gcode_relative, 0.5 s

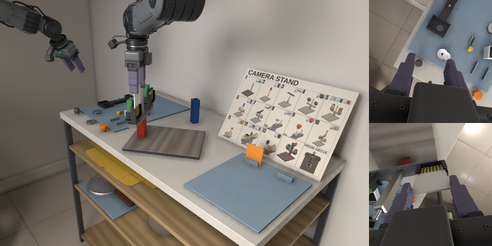R 149 -120 238, 0 1 -100, -96 -29 0, 60. L 289 300 218, 53 0 -85, 0 -100 0, 48. Base. Camera -615 -669 511, 83 40 -39, 45 -89 4

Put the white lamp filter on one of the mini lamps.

T1 G91 G1 X0.1 Y-0.1 Z-12.8 A0.0 B0.0 C0.0 S49.7
